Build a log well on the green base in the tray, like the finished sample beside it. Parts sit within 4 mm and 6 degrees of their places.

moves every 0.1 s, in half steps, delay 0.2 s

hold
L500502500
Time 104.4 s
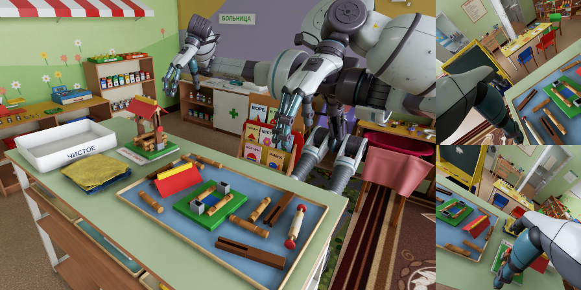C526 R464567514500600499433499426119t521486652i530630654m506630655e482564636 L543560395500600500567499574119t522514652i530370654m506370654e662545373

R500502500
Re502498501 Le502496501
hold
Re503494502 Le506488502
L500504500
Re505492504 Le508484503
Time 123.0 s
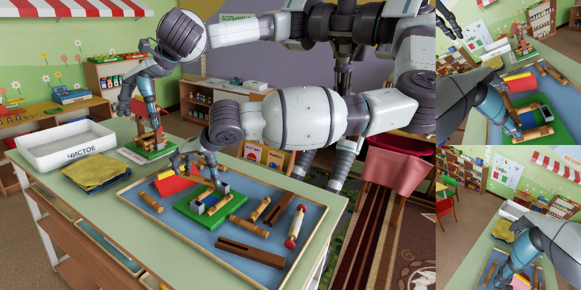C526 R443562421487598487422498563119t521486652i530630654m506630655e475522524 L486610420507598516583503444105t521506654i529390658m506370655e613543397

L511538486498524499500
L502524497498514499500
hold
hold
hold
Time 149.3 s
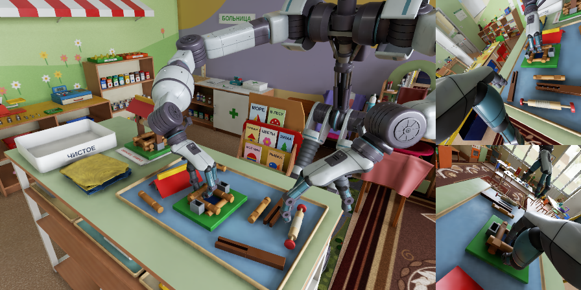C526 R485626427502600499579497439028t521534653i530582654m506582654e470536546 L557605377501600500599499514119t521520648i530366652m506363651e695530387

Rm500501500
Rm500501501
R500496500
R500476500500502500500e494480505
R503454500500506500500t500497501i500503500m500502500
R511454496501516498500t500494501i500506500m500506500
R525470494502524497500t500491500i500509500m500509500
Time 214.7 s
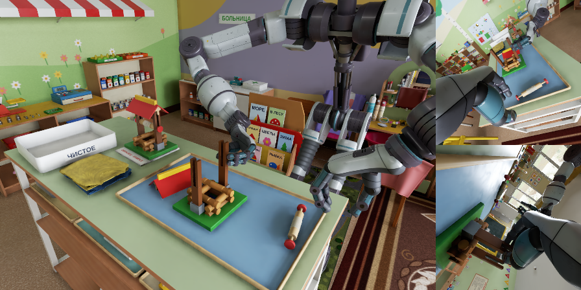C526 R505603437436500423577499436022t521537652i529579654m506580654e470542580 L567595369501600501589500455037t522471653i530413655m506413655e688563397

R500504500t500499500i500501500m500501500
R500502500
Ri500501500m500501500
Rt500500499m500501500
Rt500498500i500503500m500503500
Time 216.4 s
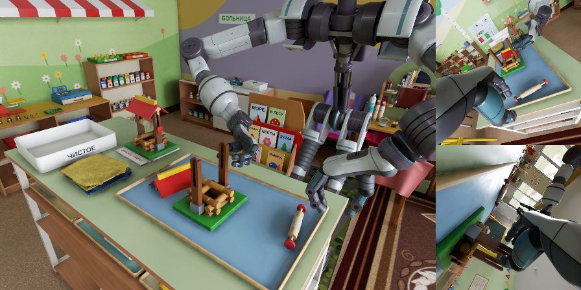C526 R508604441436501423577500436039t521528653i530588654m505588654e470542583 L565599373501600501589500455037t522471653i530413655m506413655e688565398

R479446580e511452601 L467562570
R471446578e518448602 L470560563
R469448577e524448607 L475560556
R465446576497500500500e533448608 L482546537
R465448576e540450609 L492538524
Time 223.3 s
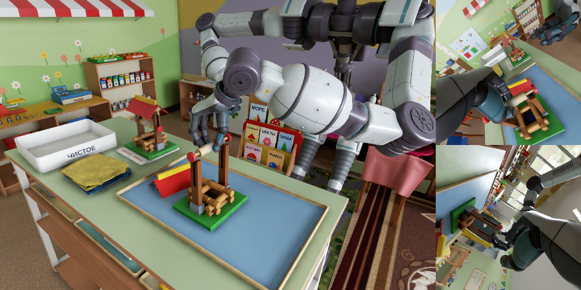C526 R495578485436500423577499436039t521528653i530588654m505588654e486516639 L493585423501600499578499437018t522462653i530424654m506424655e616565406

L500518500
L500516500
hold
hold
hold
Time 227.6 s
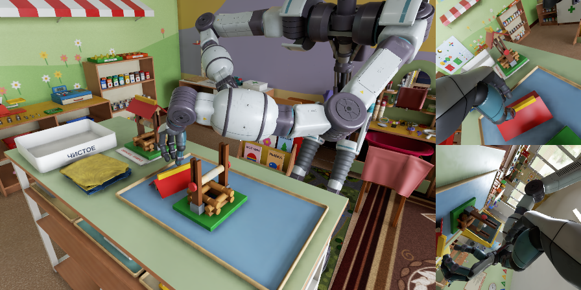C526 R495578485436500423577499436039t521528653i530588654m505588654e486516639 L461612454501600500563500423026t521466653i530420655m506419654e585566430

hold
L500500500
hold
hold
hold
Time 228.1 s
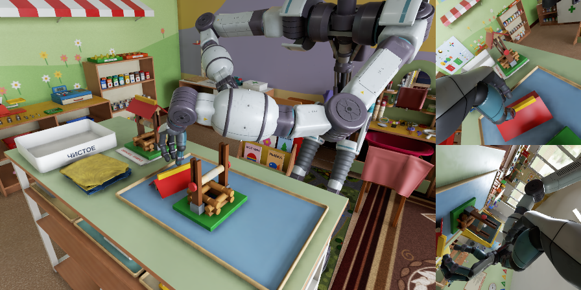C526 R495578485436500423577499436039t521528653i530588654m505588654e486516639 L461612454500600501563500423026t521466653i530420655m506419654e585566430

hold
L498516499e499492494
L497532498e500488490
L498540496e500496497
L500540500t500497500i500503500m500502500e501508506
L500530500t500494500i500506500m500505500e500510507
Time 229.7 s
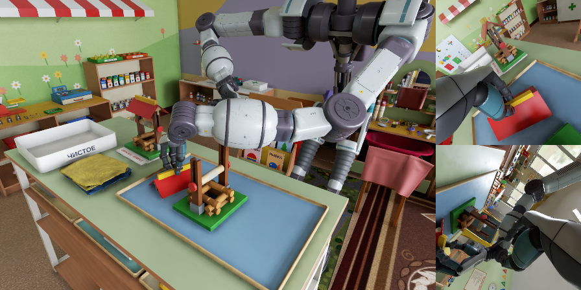C526 R495578485436500423577499436039t521528653i530588654m505588654e486516639 L461623454500600501563500423009t521459654i530430655m506429655e585566431

hold
Li499522491
hold
hold
L500468500498498499500
L500432500498496499500
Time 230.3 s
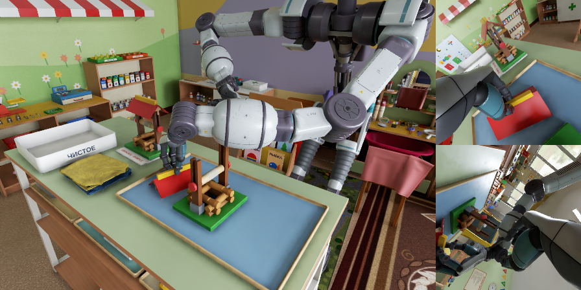C526 R495578485436500423577499436039t521528653i530588654m505588654e486516639 L461623454500600501564500423006t521456653i529431655m506429654e585566431

L502400497500494500500
L509394494500492500500
L513388487500490500500e512462461
L517390485502490501500e513460460
L527394475502490501500e520464457
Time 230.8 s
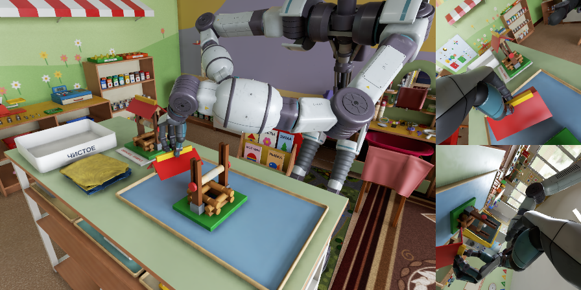C526 R495578485436500423577499436039t521528653i530588654m505588654e486516639 L462601453500600500567500426006t521456653i529431655m507429654e586561425

L536402467501490498500e526468457
L548412454501490498500e538472451
L560426445501492498500
L571444433500492500500
L577464428500490500500
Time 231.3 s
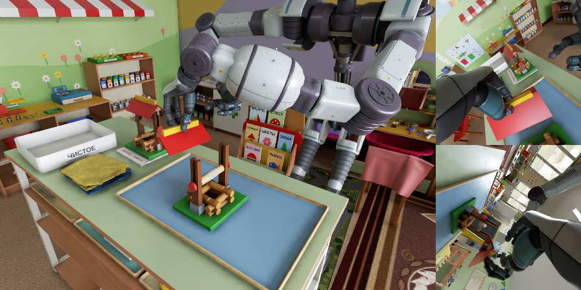C526 R495578485436500423577499436039t521528653i530588654m505588654e486516639 L471576444500600500574500433006t521456653i529431655m507429654e593552413

L577486428501490498500
L570500435501492498500
L552512452501494498500
L532520471
L514516488
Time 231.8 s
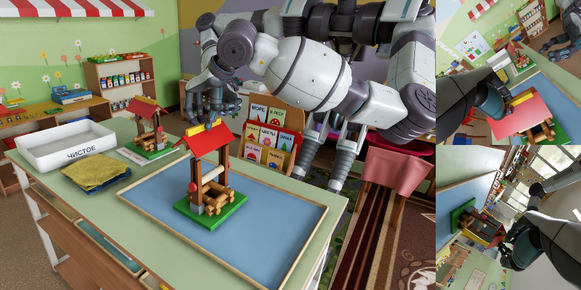C526 R496578485436500423577500436039t521528653i530588654m505588654e486516639 L490570426500600500579500439006t521456653i529431655m507429654e612553401

hold
hold
hold
hold
hold
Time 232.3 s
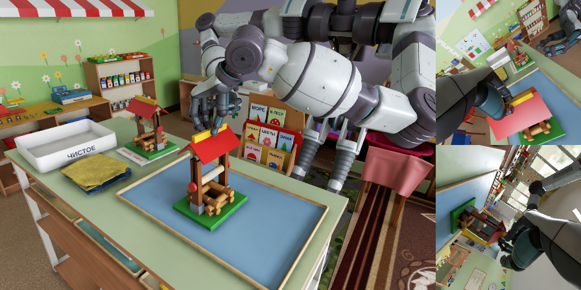C526 R495578485436500423577499436039t521528653i530588654m505588654e486516639 L493572424500600501580500440006t521456653i529431655m507429654e617555400

hold
L502508497502498504500
L505516496505496506500
L505520496
L502514501
L499512502
L499514502e506500499
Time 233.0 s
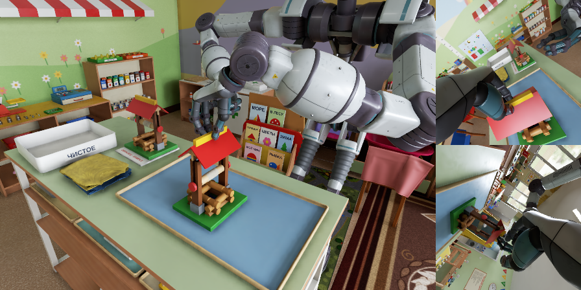C526 R496578485436500423577500436039t521528653i530588654m505588654e486516639 L493575423498600503581504441006t521456653i529431655m507429654e619558400

L500510500
hold
hold
hold
hold
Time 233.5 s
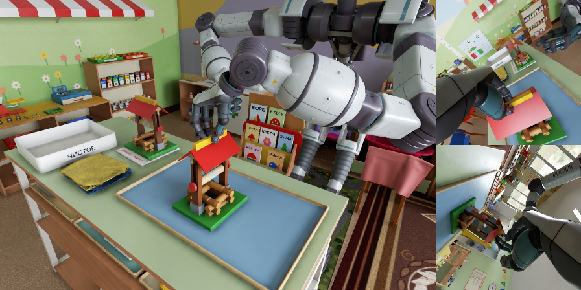C526 R495578485436500423577499436039t521528653i530588654m505588654e486516639 L493577423498600503581504441006t521456653i529431655m507429654e620558400

L499504502
L499508502500502500500
L499510502
L499506502t504476492i500517494m500507497
L499504502t501492498i500506498m500502499
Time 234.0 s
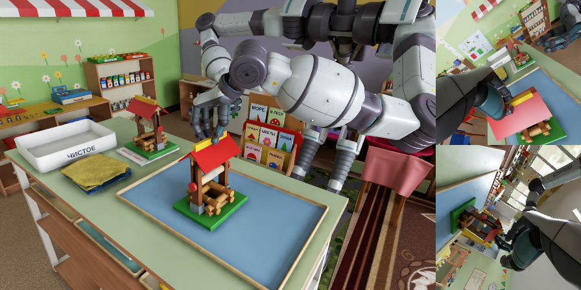C526 R495578485436500423577499436039t521528653i530588654m505588654e486516639 L493579423498600503580504440006t521456653i529431655m507429654e620558400

L500502500t500501500i500499500m500499500
hold
Li500499500m500499500
Lt500500499
Lt500502500i500497500m500497500
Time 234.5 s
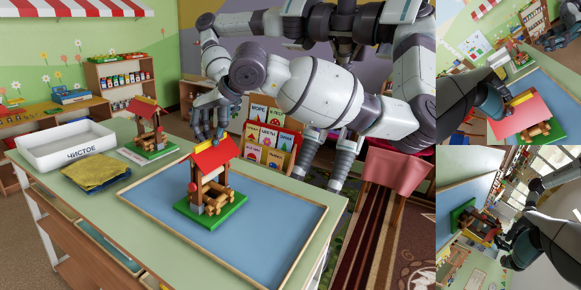C526 R495578485436500423577499436039t521528653i530588654m505588654e486516639 L493579424498600503580504440010t520459654i529428656m506427655e620559401

Lt501506500i500492499m500493500
Lt501508500i500489499m500491500
Lt501505500i501493499m500494500
Lm500498500
hold
Lt500499500
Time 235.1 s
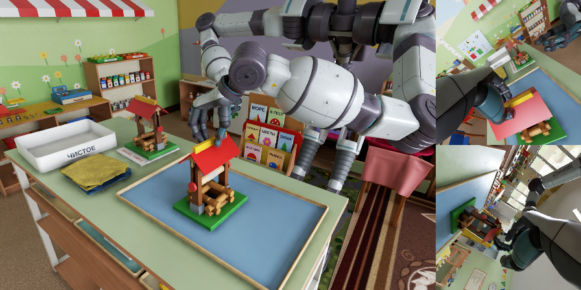C526 R495578485436500423577499436039t521528653i530588654m505588654e486516639 L493579424498600503580504440026t521466653i530419655m506419655e620559401

L500496500
L503470500
L510442500
L538428494
L567434488
L588444484
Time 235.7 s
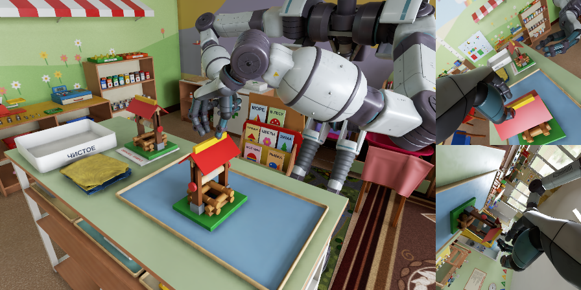C526 R495578485436500423577499436039t521528653i530588654m505588654e486516639 L495571424497600503580504440025t521465653i530419654m506419655e620556400

L598456484
L596468483
L587478486e577494478
L564494489
L540508493
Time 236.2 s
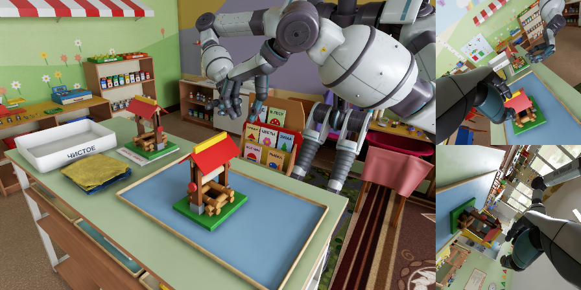C526 R496578485436500423577500436039t521528653i530588654m505588654e486516639 L518559419497600502580504440025t521465653i530419654m506419655e637554393

L520510497
hold
hold
hold
hold
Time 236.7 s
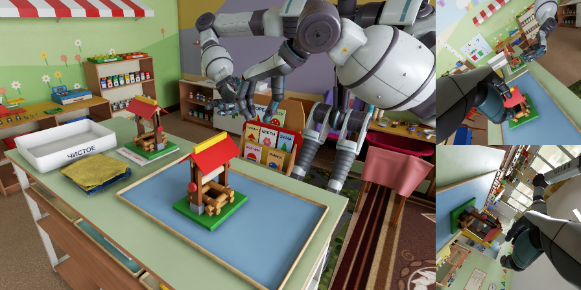C526 R495578485436500423577499436039t521528653i530588654m505588654e486516639 L525559418497600503580504440025t521465653i530419654m506419655e646554391

hold
hold
hold
hold
hold
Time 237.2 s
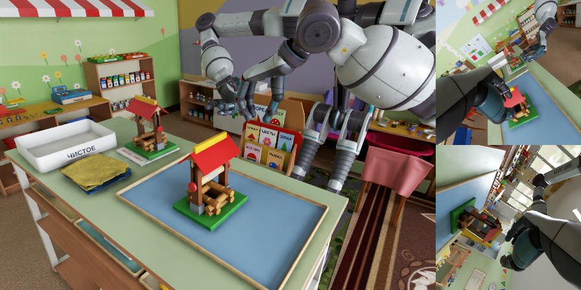C526 R496578485436500423577499436039t521528653i530588654m505588654e486516639 L525559418498600503580504440025t521465653i530419654m506419655e646554391

hold
hold
hold
hold
hold
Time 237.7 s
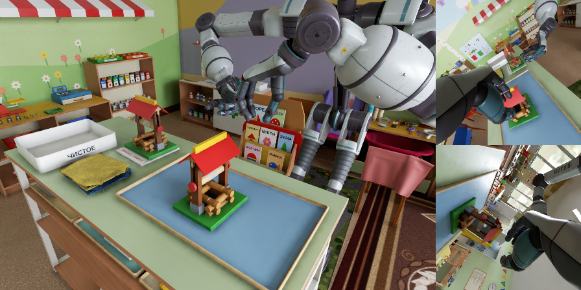C526 R495578485436500423577499436039t521528653i530588654m505588654e486516639 L525559418498600503580504440025t521465653i530419654m506419655e646554391

done
